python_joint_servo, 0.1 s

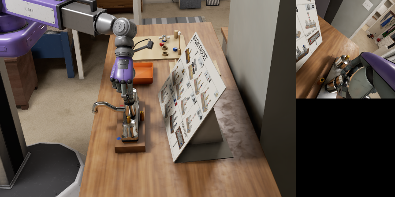R joints 25 87 127 -34 -72 71, 618 -367 131, 2 1 -100, 1 -100 -1, 24, tips 14 27 122, 24 66 122, 6 67 122, -8 28 65, -17 31 57. Torso joints 708. Camera 832 -1480 824, -11 84 -53, 99 11 -4
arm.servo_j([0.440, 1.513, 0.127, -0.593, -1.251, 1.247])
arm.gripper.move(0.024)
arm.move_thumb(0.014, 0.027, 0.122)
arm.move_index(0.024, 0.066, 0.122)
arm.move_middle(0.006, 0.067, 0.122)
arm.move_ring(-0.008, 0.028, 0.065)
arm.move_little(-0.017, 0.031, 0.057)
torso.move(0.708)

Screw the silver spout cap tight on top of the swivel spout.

arm.servo_j([0.409, 1.517, 0.185, -0.644, -1.586, 1.678])
arm.gripper.move(0.010)
arm.move_thumb(0.019, 0.056, 0.110)
arm.move_index(0.022, 0.052, 0.119)
arm.move_middle(0.005, 0.053, 0.117)
arm.move_ring(-0.008, 0.028, 0.064)
arm.move_little(-0.016, 0.031, 0.058)
